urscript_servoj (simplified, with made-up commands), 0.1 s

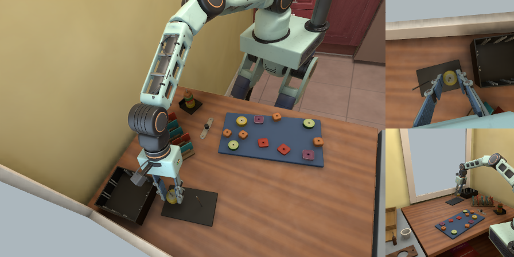R joints 7 66 36 50 -32 56 -9, 762 124 76, 24 14 -96, 49 -87 0, 39. Torso joints 307. Base. Camera 794 404 689, -32 -51 -80, -67 72 -19
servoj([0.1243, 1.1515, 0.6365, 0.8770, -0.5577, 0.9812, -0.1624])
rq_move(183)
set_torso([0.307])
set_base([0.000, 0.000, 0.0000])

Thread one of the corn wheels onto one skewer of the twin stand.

servoj([0.1247, 1.2103, 0.6462, 0.8726, -0.5971, 0.9480, -0.1508])
rq_move(191)
set_torso([0.306])
